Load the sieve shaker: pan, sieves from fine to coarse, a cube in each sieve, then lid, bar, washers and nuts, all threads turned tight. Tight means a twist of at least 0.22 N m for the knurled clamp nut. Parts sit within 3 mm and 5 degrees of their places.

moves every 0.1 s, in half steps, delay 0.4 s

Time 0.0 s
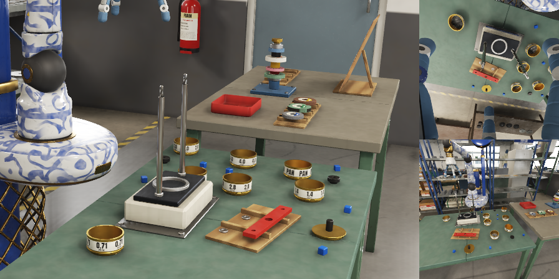C516 R459542631501600500553500585142t500418647i571541647m429541647e403503685

hold
R500496500
R500484500e500484500
R500468500e500466500
R500456500e500456500
R500448500e501458498
R500446500e501458498
R500454500e502458500
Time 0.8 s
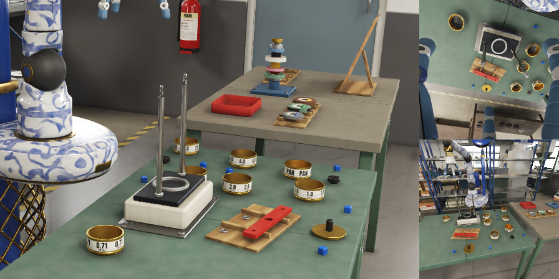C516 R459540631501600500553500585142t500418647i571541647m429541647e403502685

R500460500e500458500
R500460500e500458500
R500458500e500458500
R500458500e500458500
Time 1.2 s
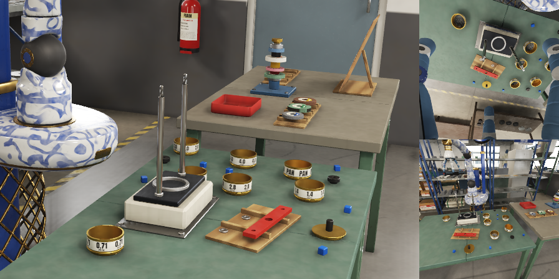C516 R459529631501600500553500585142t500418647i571541647m429541647e403493684

R500458500e500458500
R500464500e499458502
R500476500e497462503
hold
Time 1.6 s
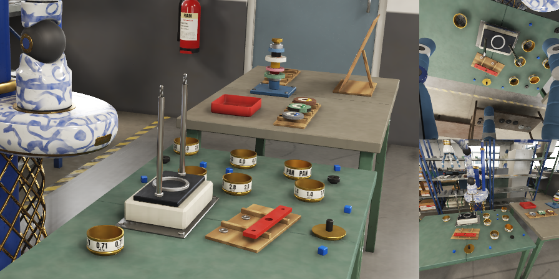C516 R459521631501600500553500585142t500418647i571541647m429541647e403484684

R500498500
hold
hold
hold
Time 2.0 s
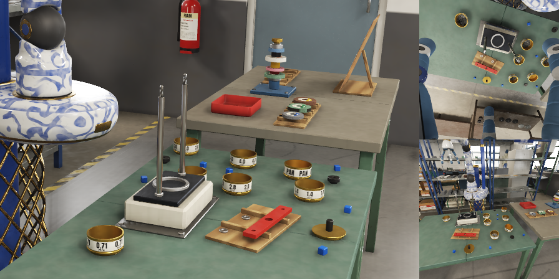C516 R459514631501600500553500585142t500418647i571541647m429541647e403476685

B501501502
B506505513
B514512531
B521520548
B526525558
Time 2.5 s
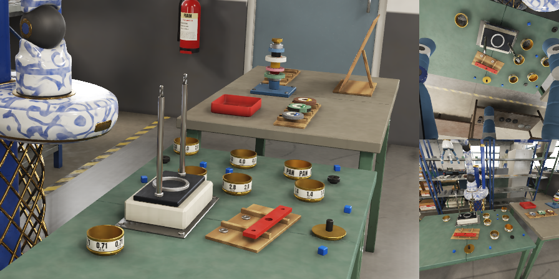C516 R459514631501600500553500585142t500418647i571541647m429541647e403475685

B527526562
B525524559
B520519547
R496498499 B513512530
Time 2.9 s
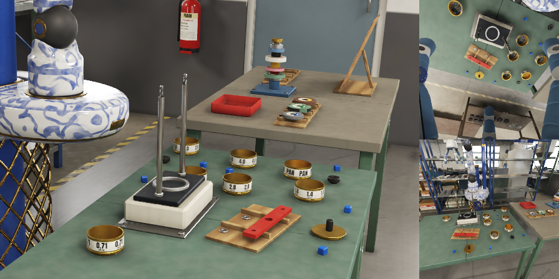C516 R474514640501600500544500590142t500418647i571541647m429541647e410475687

hold
hold
hold
hold
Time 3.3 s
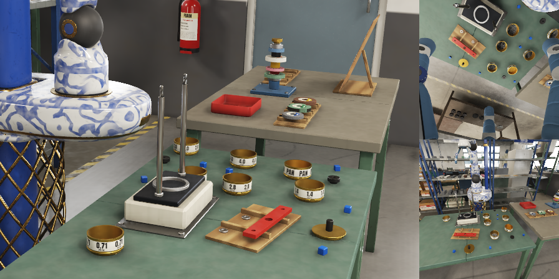C516 R494514657500600500531500595142t500418647i571541647m429541647e426475695

hold
hold
R511516512500504500500t500501500i499500500m501500500
R527536524500508500500t500507500i494497500m506497500
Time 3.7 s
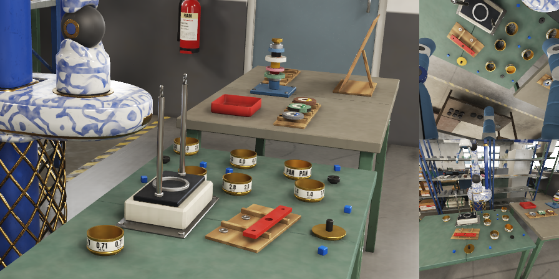C516 R495514659501600500529500596142t500418647i571541647m429541647e427475696

R542560535500514500500t500512500i490494500m510494500
R549578539500516500500t500511500i491494500m509494500
R552584542500516500500t500509499i491495499m509495499
R553586544500518498500t500506500i491495500m509495500
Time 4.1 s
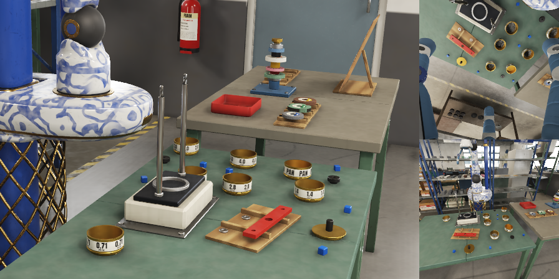C516 R497516661500600500531500595142t500419647i570541647m430541647e427475696

R551588545500518498500t500505500i492495500m508495500
R551588545500518498500t500505500i496498500m504498500
R553588544500518498500t500506500i497498500m503498500
R555586546502516500500t500503501i490494500m510494500
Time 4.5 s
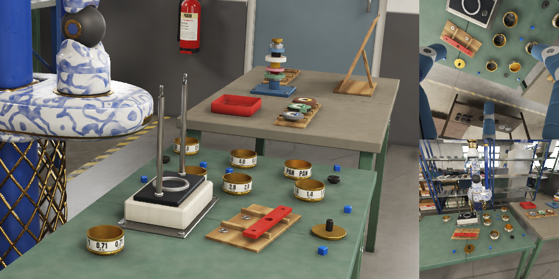C516 R506530668500600500540500592120t500432647i559534647m441534647e431475696

R555586546502516500500t500498500i499499500m501499500
R555586544500518498500t500502500
R553586544500518498500
R551586545500518498500
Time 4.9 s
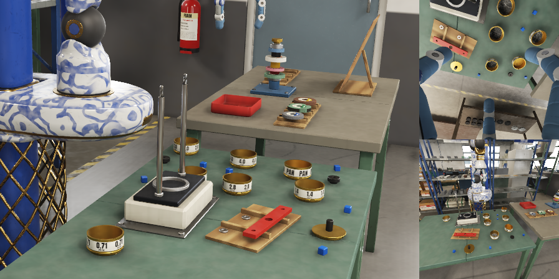C516 R517549678500600499552501585105t500439647i552530647m448530647e438477695

R553588544500518498500
R552588542501516498500
R552588542501516498500
R552590542500518498500
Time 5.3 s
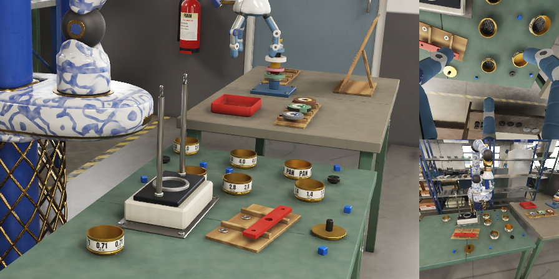C516 R528567687499600500563501578100t500441647i550529647m450529647e452480694

R552590542500518498500
R554588542500516498500
R555586544500518498500
R555584546500518498500
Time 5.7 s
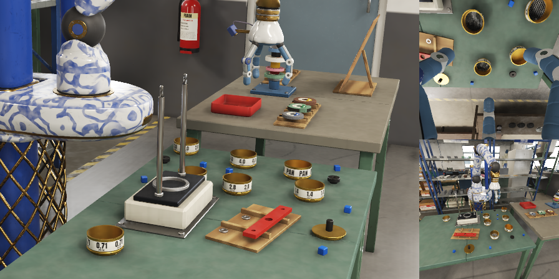C516 R540589698499600500573500568100t500442647i550529647m449529647e466488696

R558584547501518498500
R557584545501518498500
R557584543500518498500
R555586544500518498500
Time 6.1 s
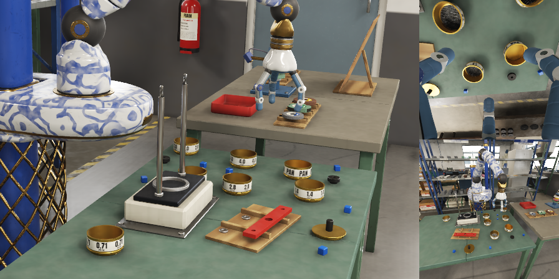C516 R551607708499600500581501558100t500442647i550529647m449529647e482500700

R547590538500516498500
R536588528500512498500
R523572517
R512550507501502496500
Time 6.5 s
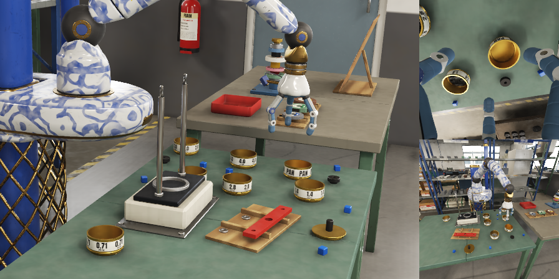C516 R563625718499600500588501547100t500442647i550529647m449529647e494517707

R506524500
hold
hold
hold
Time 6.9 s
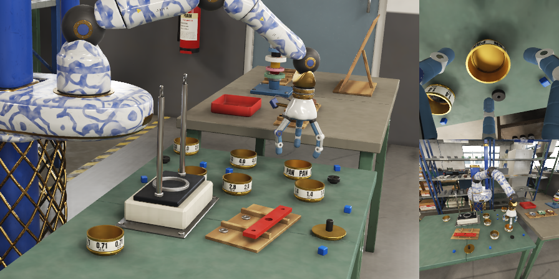C516 R569641723498600500592502540100t500442647i550529647m449529647e502535712

R500500498
hold
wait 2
R500508494t500505500i496498500m504498500
R499518490
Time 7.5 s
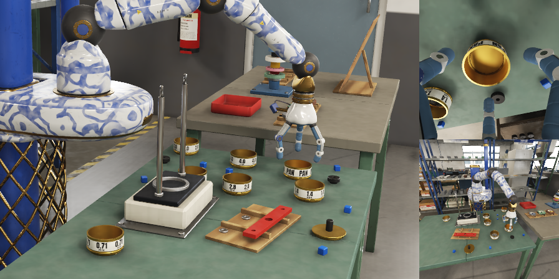C516 R570644723500600500592500540100t500442647i550529647m449529647e502537712

R500526492i496498500m504498500
R499530496i496498500m504498500
R500528500t500501500i496498500m504498500
R500524500t500501500i496498500m504498500
R500514500t500503500i496498500m504498500
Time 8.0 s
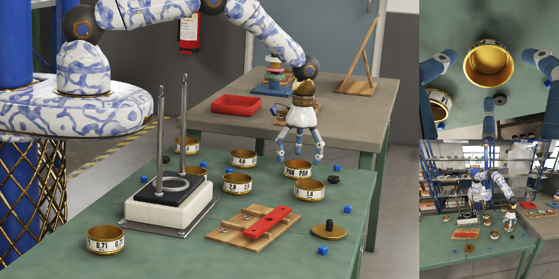C516 R570647722500600500592500540093t500446647i548527647m452527647e503538711

Rt500503500i496498500m504498500
R500500500t500504500i496497500m504497500
Rt500505500i496497500m504497500
Rt500505500i496497500m504497500
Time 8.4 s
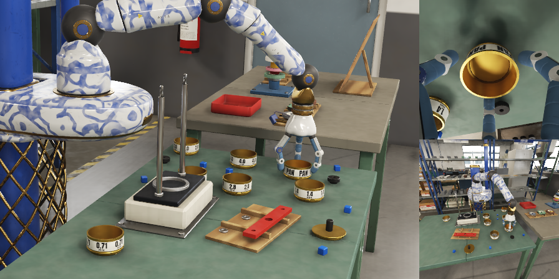C516 R570652722500600500592500540086t500447647i543525647m457525647e504543711

Rt500505500i500501500m500501500
Rt500501500i500501500m500501500
Rt500505499i493496499m508496499
Rt500510498i485491497m515491497
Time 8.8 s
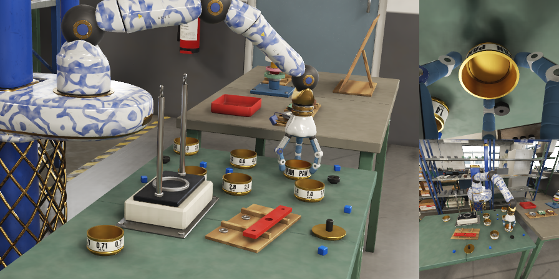C516 R570652722500600500592500540078t500452647i540523647m460523647e504543711

Rt500514497i480488495m520488495
Ri481490495m519489495
R500498502
hold
Rm518490495
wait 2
R495472495
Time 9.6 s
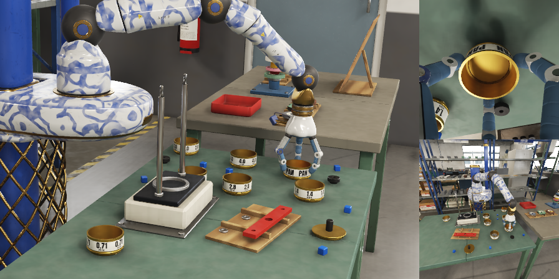C516 R570653722500600500592500540072t500456647i538522647m461522647e504543711

R489442488
R473420474500498500500
R458414457500496502500
R449416445500496502500
R442420436499496502500
R439428433499494502500
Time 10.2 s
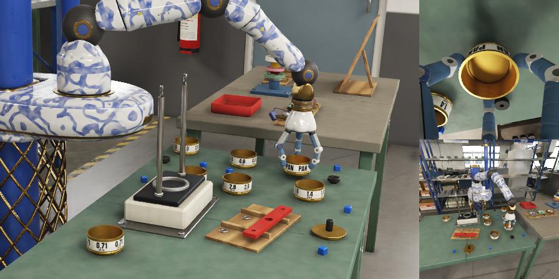C516 R569649721500600500592500540072t500456647i538522647m461522646e503538710

R439430431500494502500
R438430427500494502500
R440432429500494502500
R444432428498494500500m519491496
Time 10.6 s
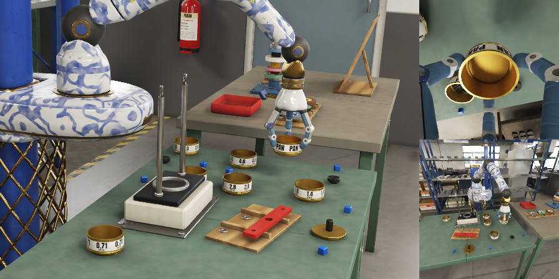C516 R559630710500600500590500543072t500456647i538522647m461522646e495518704

R446432425498494500500
R445432423
R444432426500496502500
R444432426500494502500
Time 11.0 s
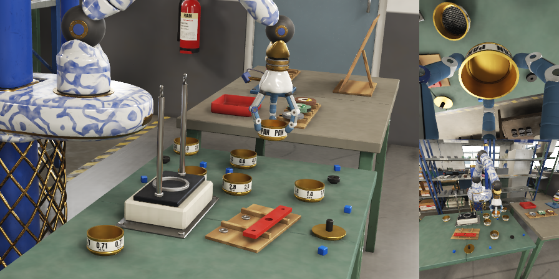C516 R546616695500600500588499547072t500456647i538522647m461522646e483502695

R442432426500494502500
R438432429499496502500
R433434433499496502500
R430436435500494502500
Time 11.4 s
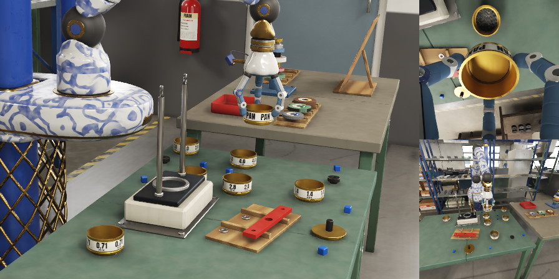C516 R535602680501600500587499550072t500456646i538522647m462522647e470491689

R424438437
R421444440500496502500
R415450441499494502500
R411462442498494500500
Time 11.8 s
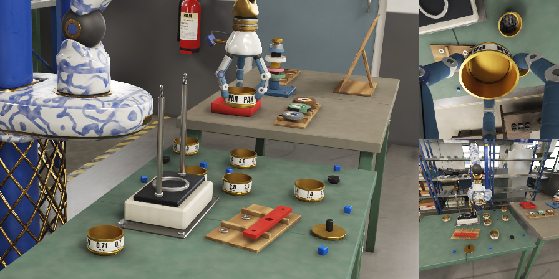C516 R522588665500600500585500553072t500456646i538522647m462522647e456483686

R409480445500494500500
R416518455500492502500
R430554468500490502500
R454586483499488502500
